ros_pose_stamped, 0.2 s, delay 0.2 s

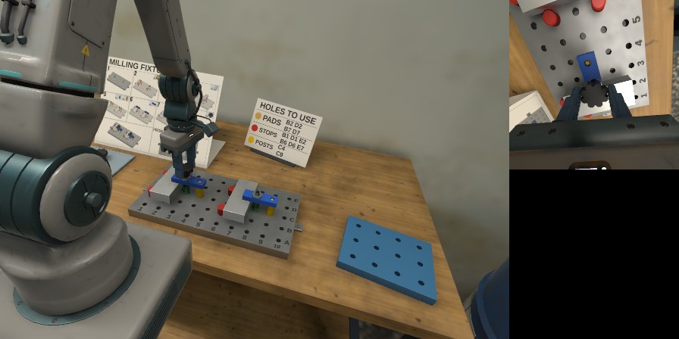R 414 6 111, 1 0 -100, -98 19 -1, 40. Base. Camera -131 -283 552, 80 15 -58, 25 -96 9
pose: {position: {x: 0.4137, y: 0.0063, z: 0.1115}, orientation: {x: -0.635, y: 0.772, z: -0.003, w: 0.001}}
gripper: {position: 0.0395}
base: {forward: 0.0000, left: 0.0000, turn_left: 0.000}

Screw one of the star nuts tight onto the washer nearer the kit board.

pose: {position: {x: 0.4134, y: 0.0084, z: 0.1073}, orientation: {x: -0.220, y: 0.976, z: 0.001, w: 0.002}}
gripper: {position: 0.0257}
base: {forward: 0.0000, left: 0.0000, turn_left: 0.001}
